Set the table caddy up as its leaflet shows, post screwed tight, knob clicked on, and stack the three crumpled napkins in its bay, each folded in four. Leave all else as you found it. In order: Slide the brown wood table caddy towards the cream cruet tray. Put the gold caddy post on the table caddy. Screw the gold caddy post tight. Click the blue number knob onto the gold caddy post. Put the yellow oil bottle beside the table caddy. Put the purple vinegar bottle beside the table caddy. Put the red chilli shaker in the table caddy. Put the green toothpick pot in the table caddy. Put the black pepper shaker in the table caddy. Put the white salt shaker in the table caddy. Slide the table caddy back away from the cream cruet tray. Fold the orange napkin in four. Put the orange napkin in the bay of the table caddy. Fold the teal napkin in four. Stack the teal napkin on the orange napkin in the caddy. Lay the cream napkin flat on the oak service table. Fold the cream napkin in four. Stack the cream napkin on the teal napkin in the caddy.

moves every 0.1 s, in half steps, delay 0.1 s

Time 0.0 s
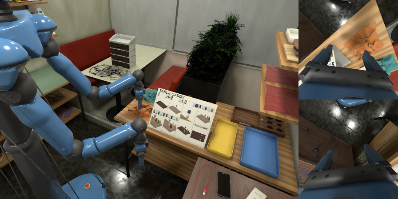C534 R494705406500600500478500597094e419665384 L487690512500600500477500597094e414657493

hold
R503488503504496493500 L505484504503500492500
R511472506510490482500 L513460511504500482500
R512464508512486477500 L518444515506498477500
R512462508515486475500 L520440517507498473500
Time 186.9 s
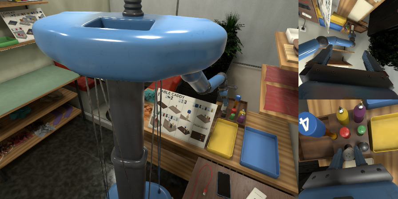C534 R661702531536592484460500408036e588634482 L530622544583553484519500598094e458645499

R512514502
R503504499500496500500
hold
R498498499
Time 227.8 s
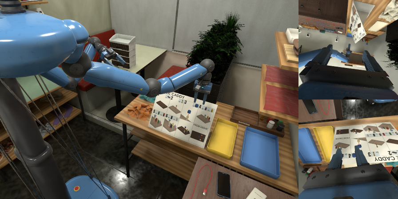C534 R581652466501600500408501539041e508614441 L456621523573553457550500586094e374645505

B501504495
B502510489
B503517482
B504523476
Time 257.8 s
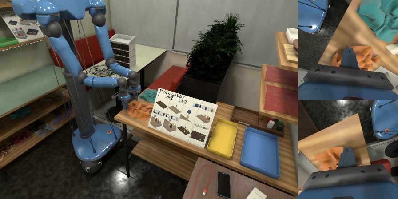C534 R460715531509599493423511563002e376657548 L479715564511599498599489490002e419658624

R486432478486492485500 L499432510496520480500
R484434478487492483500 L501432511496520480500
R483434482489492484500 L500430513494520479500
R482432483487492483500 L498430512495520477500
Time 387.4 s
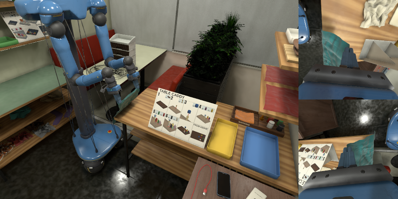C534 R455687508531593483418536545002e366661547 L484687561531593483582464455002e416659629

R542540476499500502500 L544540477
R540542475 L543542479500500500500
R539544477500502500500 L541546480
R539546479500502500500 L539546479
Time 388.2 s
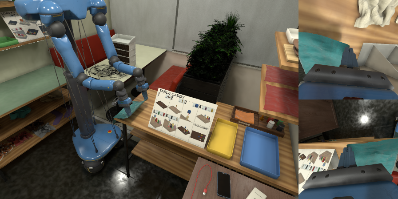C534 R474708497530594483418534545002e383655539 L503708550530594484582466455002e430651617

R544538475 L546540477
R542534476 L543536479
R526522486 L525520487
L508506496
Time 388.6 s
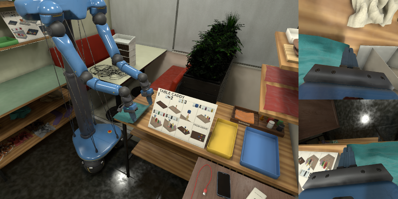C534 R482715493530594483418534545002e391651535 L511715546530594484583466455002e437646612

hold
hold
R497498501
hold
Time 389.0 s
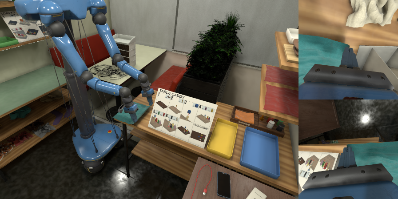C534 R482715493530594483418534545002e392650535 L511715546530594483582466455002e438645611

hold
hold
hold
hold
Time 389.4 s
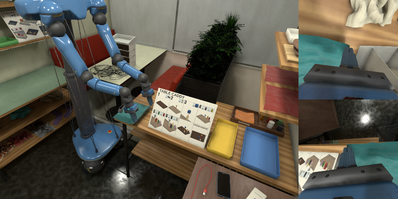C534 R482715492530594483418534545002e392650535 L512715546530594483582466455002e438645611

hold
R508502496 L508502496
R516504491 L518504491
R521504488 L523506489
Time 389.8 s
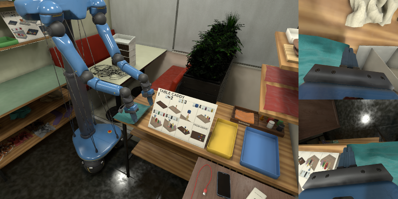C534 R483715492530594483418534545002e393650534 L513715545530594483582466455002e439644610

R520504490 L520506490
R511502493
L502500501
hold
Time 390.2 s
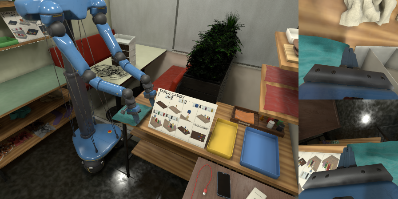C534 R487716490530594483418534545002e397647532 L516716543530594483582466455002e443639607

hold
hold
hold
R484484509 L484484509
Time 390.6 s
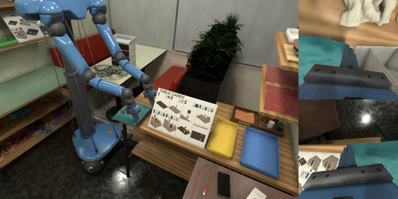C534 R487716490530594483418535545002e397647532 L516716543530594483582465455002e443639607

R466468518 L468466519
R456462523 L458462526
R454462525 L453462526
R453468526 L453468526
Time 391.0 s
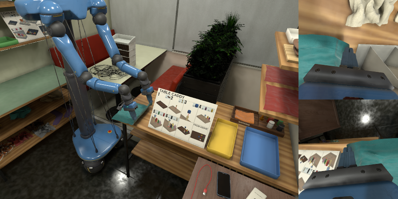C534 R480710494530594483418535545002e390652536 L509710547530594483582465455002e436647613

R454474525498500499500 L455474527
R454478525 L455478527501500498500
R453480526499500497500 L453480526499500497500
R451484526 L451484528499500497500
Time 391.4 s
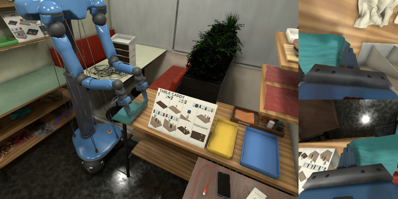C534 R470704499531593482418536545002e379657541 L499704553531593483582464455002e427653620

R449488527499500497500 L451486528499500496500
R449496527494500492500 L451496528495500490500
R451506526490500486500 L453506526492500485500
R454516525489500482500 L455516527491500482500
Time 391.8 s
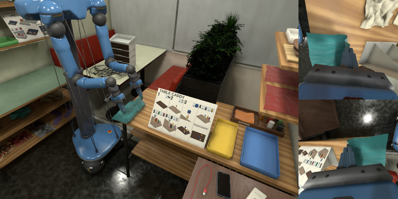C534 R457702506538590479421544543002e362662548 L487702559538590479579456457002e414660632

R456522523489500482500 L456522523489500482500
R459526522489500482500 L459526522489500482500
R461528521489500482500 L461528523489500482500
R461530521488500479500 L463530521488500479500
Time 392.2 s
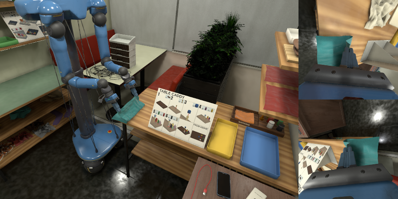C534 R449707510549583473427556540002e349663554 L479707564549583473573445460002e405662642

R464532519487500477500 L466532520487500477500
R467536516485500476500 L466536518486500474500
R470540515485500476500 L469540517486500474500
R471542516486500474500 L473542516487500477500
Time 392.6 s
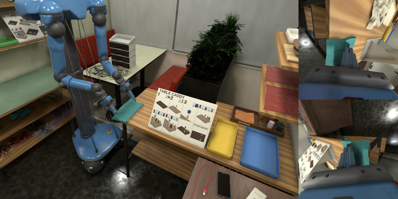C534 R442714514562570465438571534002e332661560 L471714568563570466562429466002e396663655

R474540514487502475500 L476542515487500477500
R480536510490500480500 L479538512490500480500
R485530508491500484500 L484530509492500485500
R487526506492502487500 L487526506492500487500
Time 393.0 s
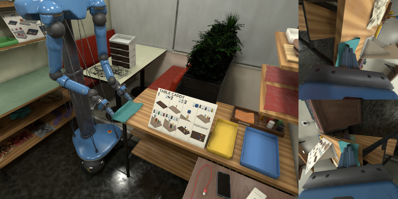C534 R437722517573556460451583527002e324659561 L466722571573556461549417473002e393662662

R492522506493500489500 L490522505493500489500
R497512503 L494512504
hold
hold
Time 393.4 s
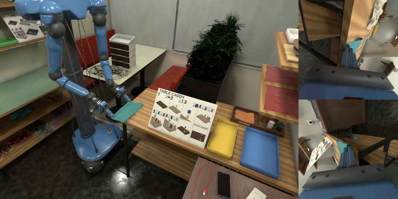C534 R435726518576550458456587524002e323658560 L464726572576550459544414476002e394662663

hold
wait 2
R498496499500500500514 L500498500500500500514
L500496500
R501494498 L502494501
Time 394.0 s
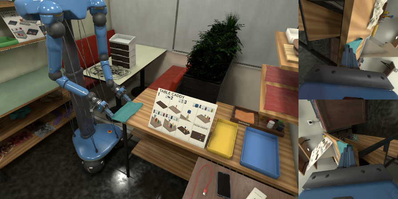C534 R435726518576550458456587524004e322658561 L464726572576551459544414476008e394662663

R503492499 L502494501
R497494501 L497494501
R492496506 L492496504
R485498508 L485498508
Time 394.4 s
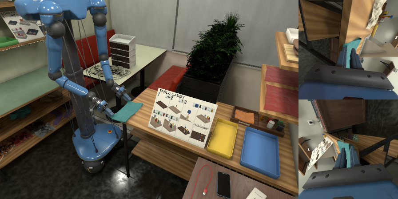C534 R435725518576550458456587524016e322658561 L464725572576550459544414476016e394662664

R479496512500500500504 L479496512501500498504
R471494516 L471494516
R468490519501500498514 L467490516498500499514
R466486520 L466486520
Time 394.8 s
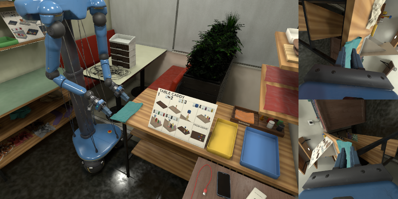C534 R429724521576550458456587524016e317657561 L459724575576550459544413476026e393661668

R469484517500500500500 L468482519
R482488511 L480490510
hold
hold
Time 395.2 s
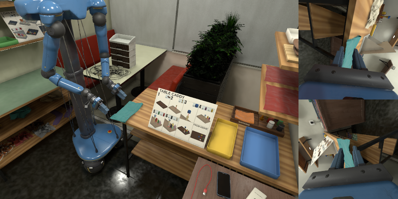C534 R424721524576550458456587524030e310654560 L453721578576550458544413476030e394659674

R501500498 L502500501
hold
hold
hold
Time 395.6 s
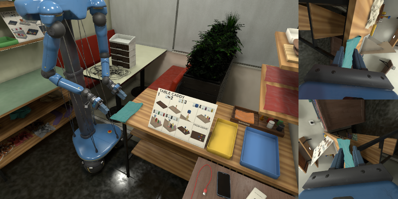C534 R424721524576550458456587524030e310654560 L454721578576550458544413476030e394659674

hold
R503498492507502504500 L500496494500500500503
R508492484515506505500 L499494489
R513486481520506504500 L499492489
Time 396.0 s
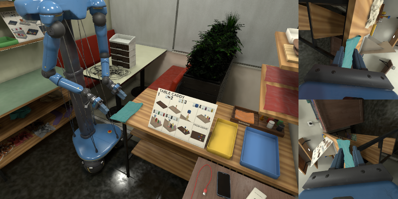C534 R424721523574553459455585528030e311654561 L453720577576550458543413476030e394659674

R513484479521506507500 L499492489501500503504
R516482478527506509500 L498490487
R518482479530506510500 L498486482
R520480477533508509500 L498486480
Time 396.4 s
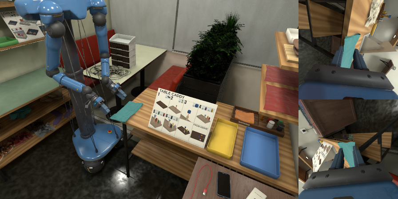C534 R428716518568565467452574548030e318656568 L453718574576551459544414476034e395660672

R520480477533508509500 L500486481500498500503
R522480480532508511500 L499488483
R521480482532508511500 L498488482
R520480484532510511500 L498486482
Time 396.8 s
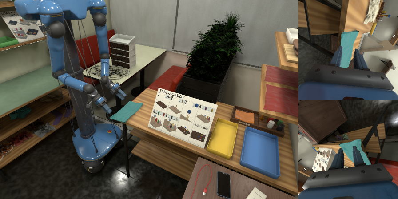C534 R432713514562576479451558565030e326659567 L453716570576551459545414476037e396661669

R521484488534510511500 L498486480500500500504
R520484492534508511500 L499486483
R519486494532510511516 L499486483
R520486498530512510500 L498486480
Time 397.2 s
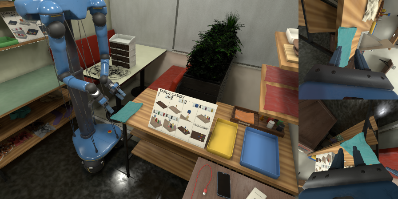C534 R437709511553584497453533582030e342662560 L453712566576551459545414476041e397661666

R520486503531514508500 L498486480500500500503
R522488503531518508500 L499486483
R522486503528518510500 L498486482501500503500
R524486504528518510500 L498486482
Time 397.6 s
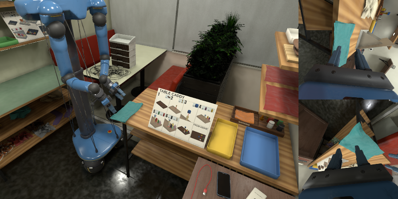C534 R442706511549587509461512591046e348663555 L452710562576551460545414476044e397662664

R526486505529518508500 L499486483500500500503
R526486505529518508500 L499488483
R527486503529520508500 L498488480
R526488505529520508500 L498486480500498500500
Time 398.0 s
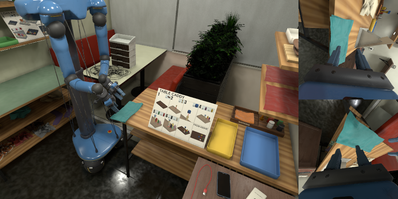C534 R448703512545586523477486596046e359662547 L452706558576551460545414476047e398662659

R527488507529518508500 L498486482500498500503
R530486506528518510500 L498486482
R530486506528518510500 L499486483501500503500
R531488508529518508500 L499486483
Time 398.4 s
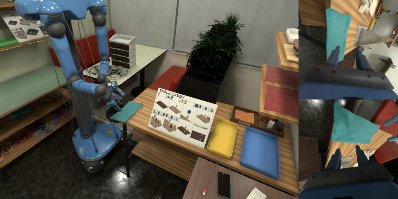C534 R454700514543583534490466594046e364661542 L452704554576552460546414476050e398663656

R532488506529518508500 L499486483500500500504
R532488506529518508500 L498486482
R533488509529520508500 L498486482
R535488510527520507500 L498486480
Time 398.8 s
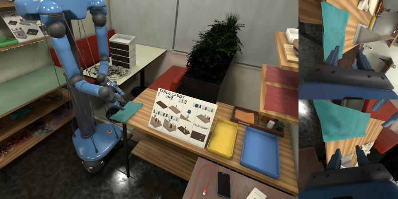C534 R461698515544577546506446584046e371659537 L451701550576552461546415476054e399663653

R535490508527518507500 L498486480500500500503
R537490508529518508500 L498488482
R537490510529518508500 L499488483
R537492510528518510500 L499486483499498502500
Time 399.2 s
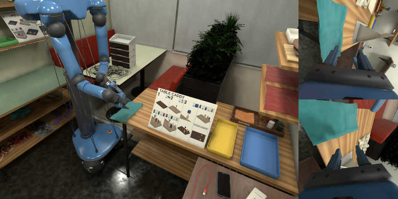C534 R469696517547569556521430568046e377656533 L451698546576552461546415476057e399663649

R539494511528520510500 L498486482501498503503
R541492510529520508500 L498486482
R533494509523516506500 L499490485
R517498506512508502500 L499494491
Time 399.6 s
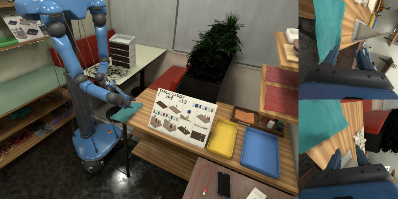C534 R477694520551559563535419548046e383654530 L451695542575553462547415476060e400663645

R504498501
R498498499500500500500 L499498502
hold
hold
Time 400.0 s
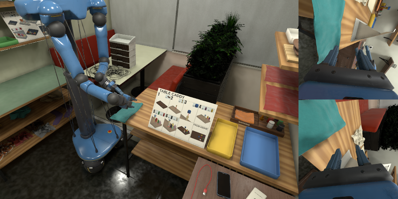C534 R479694520552557564536418544046e384653529 L451695541575553462547415476060e400663643

hold
B498495499
B494487498
B490477497
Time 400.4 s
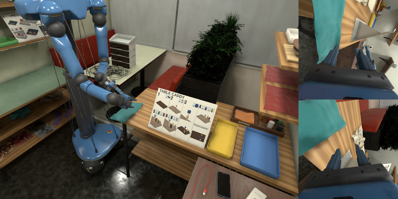C534 R477694519552558563537418545046e381653527 L449695540575554461548416476060e398663642

B486469495
B484465494
B484464494
B486467495
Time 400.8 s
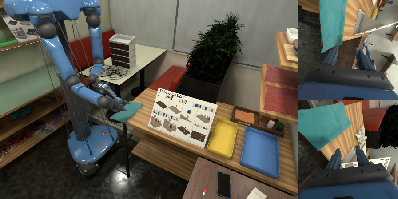C534 R464694508553557563537418544046e371653520 L436695529575553460547415475060e389663634

B488473496
B492482497
B497493499
hold
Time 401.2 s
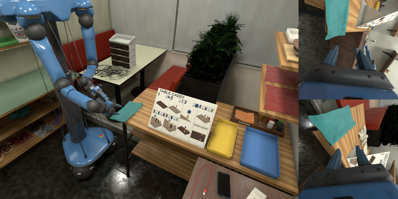C534 R453694498554557562537418543046e359653511 L426695520574553460546415474060e379663625

hold
hold
hold
hold
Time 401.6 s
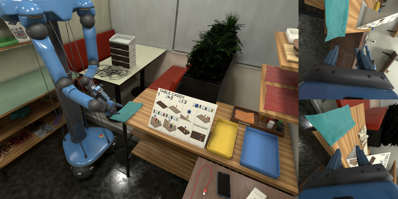C534 R455694500553557562537418544046e360653511 L428695522574553459547416474060e379663625

B500500500
hold
hold
hold
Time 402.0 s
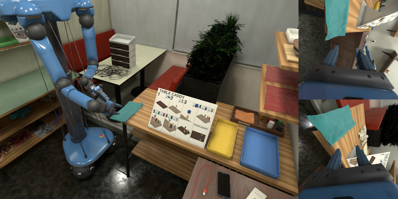C534 R454694499554557562537418543046e360653511 L427695521574553460547415474060e379663625

hold
hold
hold
R498504499 L498506499
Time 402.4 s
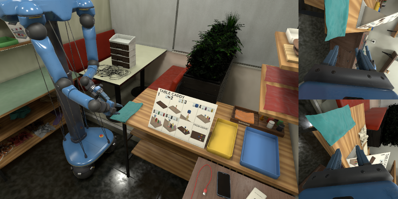C534 R455694500553557562537418543046e360653511 L427695522574553460547415474060e379663625

R500518500e500518500 L500518500e500518500
R501532503e500536500 L502530501e500536500
R501544503e500544500 L502542501e500544500
R500550500e501542498 L500552500e500542500
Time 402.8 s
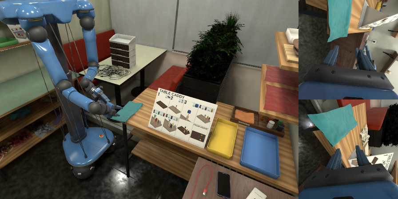C534 R454699500554557562537418543046e360657511 L427700522574553460547415474060e379667625

R499550497e501540498 L498550499e500542500
R499542497e500540500 L498540499e500540500
R500536500e500540500 L500538500e500540500
R499540502e500540500 L499540502e500540500
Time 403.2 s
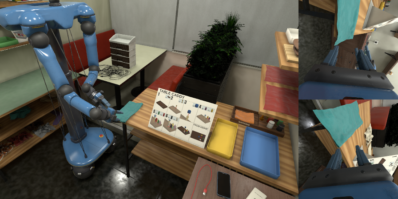C534 R454710499554557562537418543046e360666511 L427711522574553460547415474060e379676625

R499540502e500540500 L499538502e500540500
R500538500e500540500 L500538500e500540500
R500538500e500540500 L500540500e500540500
R500536500e500540500 L500538500e500540500
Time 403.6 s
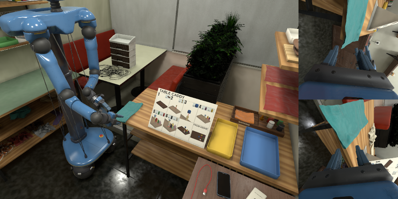C534 R454719500553557562537418543046e360675511 L427720522574553460547415474060e379685625

R500532500e500540500 L500532500e500540500
R500522500e499536502 L500520500e500536500
hold
hold
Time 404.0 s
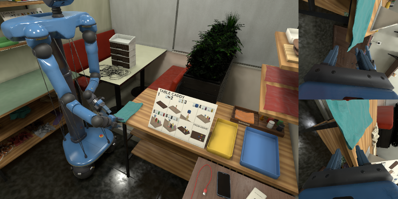C534 R454725499553557562537418543046e360684511 L427725522574553459547415474060e379694625

hold
hold
L500502500
R501502503500500500504 L501504498500500500496
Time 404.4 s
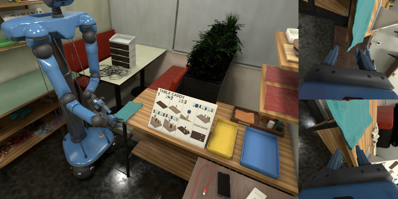C534 R454725500554557562537418543046e360684511 L427725522574553460547415474060e379694625

R503508505 L506510496497500495500
R506516508 L509516492496500492492
R509516510 L512516489494500492500
R511512512 L515512486494500492497
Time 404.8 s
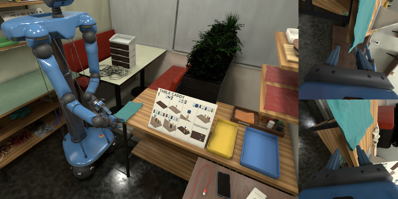C534 R456727501554557562537418543050e361683512 L429728520577549458543413477052e379693624

R509510516 L520508486496500492500
R509508516 L520504486497500495495
R509504516 L522502486497500495500
R509502516 L520502490497500495500
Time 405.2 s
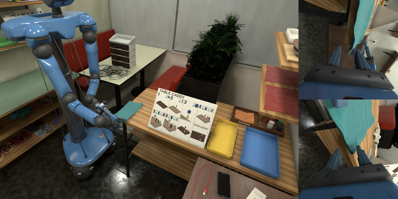C534 R458729504554557562537418543050e361683512 L433730517579544457539410479044e379693622

R505502510 L511500493
R501500504
hold
hold
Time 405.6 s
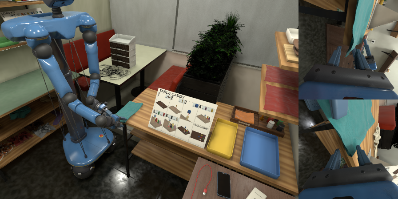C534 R459729506553557562537418543050e362684513 L435730516580543457537410479044e380693620

R501498503500500500470 L503498499500500500476
R504498506500500500460 L507496498500500500460
R504498506500500500460 L505494497500500500460
R503498505500500500460 L503496499500500500460
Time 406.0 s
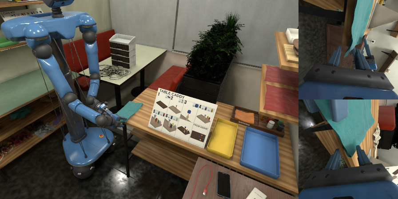C534 R459729507553557562537418543050e362684513 L436729516580543457537410479044e380693619

L503498499500500500460
R500498500500500500466 L500498500
R500498500
hold
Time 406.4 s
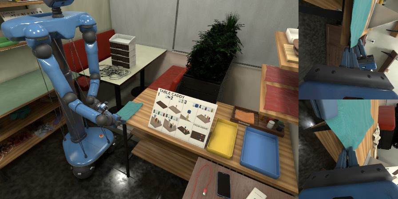C534 R459729507553557562537418543009e362684514 L436728515580542457537409480002e380693619

L499504502500500500500
hold
hold
hold
R498494499494498504500 L501490503489494507500
